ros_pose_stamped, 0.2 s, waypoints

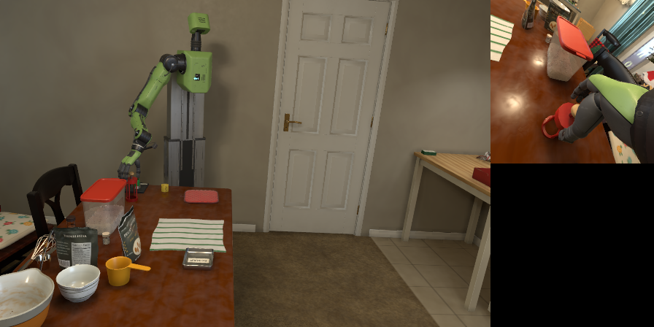R 413 -472 127, -1 0 -100, 55 -83 0, 73, tips 15 3 124, 21 91 125, 4 91 125, -12 91 121. Base. Camera 2306 -873 773, -84 47 -28, 47 88 6
pose: {position: {x: 0.4125, y: -0.4722, z: 0.1271}, orientation: {x: -0.958, y: -0.288, z: 0.003, w: 0.002}}
gripper: {position: 0.0725}
thumb: {thumb_x: 0.0151, thumb_y: 0.0032, thumb_z: 0.1242}
index: {index_x: 0.0209, index_y: 0.0908, index_z: 0.1255}
middle: {middle_x: 0.0037, middle_y: 0.0908, middle_z: 0.1252}
ring: {ring_x: -0.0122, ring_y: 0.0912, ring_z: 0.1213}
base: {forward: 0.0000, left: 0.0000, turn_left: 0.000}

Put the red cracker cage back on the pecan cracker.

pose: {position: {x: 0.4121, y: -0.4720, z: 0.1145}, orientation: {x: -0.951, y: -0.309, z: 0.003, w: 0.001}}
gripper: {position: 0.0727}
thumb: {thumb_x: 0.0147, thumb_y: 0.0033, thumb_z: 0.1241}
index: {index_x: 0.0209, index_y: 0.0906, index_z: 0.1255}
middle: {middle_x: 0.0037, middle_y: 0.0906, middle_z: 0.1252}
ring: {ring_x: -0.0122, ring_y: 0.0910, ring_z: 0.1213}
base: {forward: -0.0001, left: 0.0000, turn_left: -0.001}
